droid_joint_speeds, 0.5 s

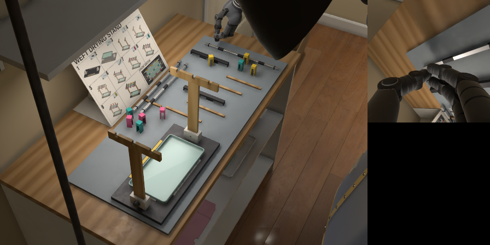R joints 119 73 -124 82 -60 4 -41, 831 -772 92, 43 -1 -90, -70 63 -34, 0, tips 0 -9 176, 15 6 176, -15 9 178. Torso joints 624. Base. Camera 248 908 1318, 29 -64 -71, -91 -41 0

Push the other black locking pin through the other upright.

[0.15, -0.39, -0.14, 0.14, -0.46, -0.02, -0.47, 1.00, 0.000, 0.000, 0.000, 0.000, 0.000, 0.000, 0.000, 0.000, 0.000, 0.003, 0.000, 0.000, -0.002]
